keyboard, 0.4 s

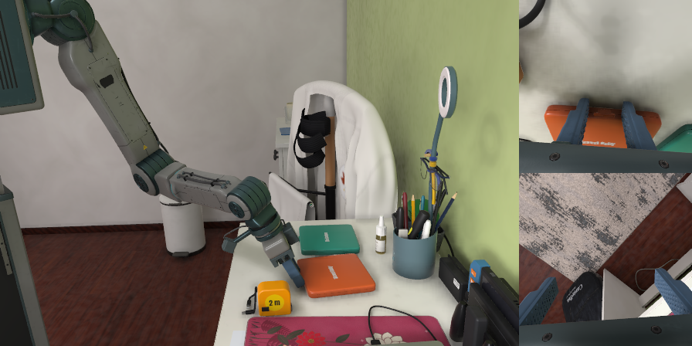R -351 323 220, 0 100 0, 74 0 67, 110. L 51 500 818, 44 90 5, -10 0 99, 37. Camera 515, -2 31 95, 100 6 0

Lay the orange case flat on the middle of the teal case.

L> x37
